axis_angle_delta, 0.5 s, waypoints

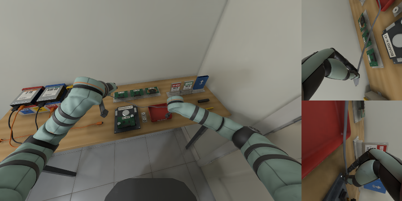R 577 -188 837, 16 -59 -79, 97 23 2, 2, tips 12 28 104, 13 50 105, 5 37 63. L 505 209 1008, 38 54 -76, -82 58 0, 0, tips 12 -34 106, 13 -46 106, 5 -37 57. Base. Head 0 40. Camera 154 1 1348, 67 0 -74, 0 -100 0

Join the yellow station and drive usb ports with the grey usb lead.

right position: 0.0 -0.1 -0.1; rotation: 0.93 0.08 -0.35 0.1; gripper: 0.0; thumb: 0.1 0.3 -0.1; index: 0.1 -0.3 -0.1; middle: 0.0 0.0 -0.3
left position: 0.0 0.0 0.0; thumb: 0.1 -0.9 -0.3; index: 0.1 1.0 -0.4; middle: 0.0 0.0 0.0
base: 0.0 0.0 0.0
